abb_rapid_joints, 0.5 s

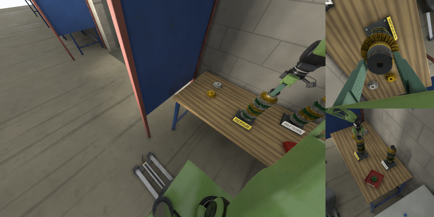R joints -4 30 103 0 47 -74, 813 48 318, 0 0 -100, -98 22 0, 55. Torso joints 629. Base. Camera -5 244 801, 44 40 -81, 67 -74 0
MoveAbsJ [-3.6,30.3,103.1,0.3,46.7,-74.0], vmax, fine, tool0;
g_MoveTo 55.2;
Set_torso [629.2];
Set_base [0.0,0.0,0.0];

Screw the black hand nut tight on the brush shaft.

MoveAbsJ [-3.6,30.3,103.0,0.2,46.9,-121.1], vmax, fine, tool0;
Set_base [-0.1,-0.2,0.0];
